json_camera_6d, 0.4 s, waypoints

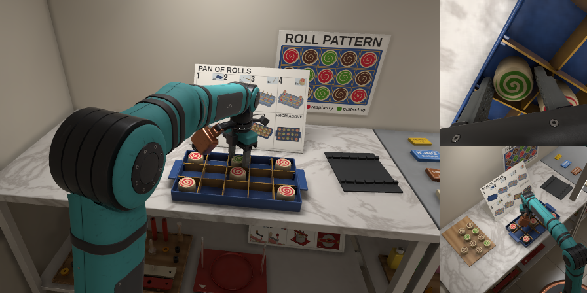R 61 48 1009, -2 85 52, 62 42 -66, 55. Base. Camera 599, 2 -85 -52
{"arm": {"position": [0.061, 0.048, 1.009], "rotation": [0.783, -0.307, 0.541, 0.621, 0.421, -0.661], "gripper": 0.055}, "base": [0.000, 0.000, 0.000]}

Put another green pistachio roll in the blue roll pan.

{"arm": {"position": [0.025, -0.012, 0.998], "rotation": [0.783, -0.308, 0.540, 0.621, 0.421, -0.661], "gripper": 0.055}, "base": [0.000, 0.000, 0.000]}
